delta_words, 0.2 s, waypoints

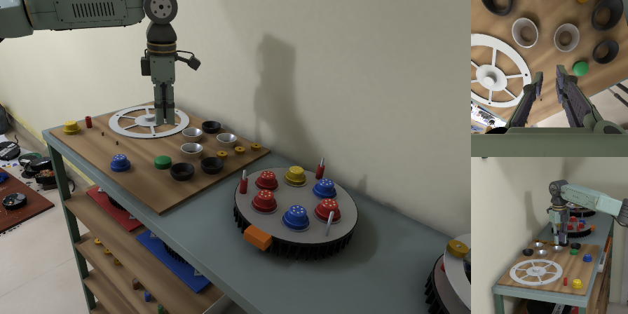R -151 329 753, 0 100 0, 20 0 -98, 24. Base. Camera 433, 3 50 86, 100 -7 0

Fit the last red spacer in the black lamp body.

R left 50 down 5 away 22 ccw 2 B500500500
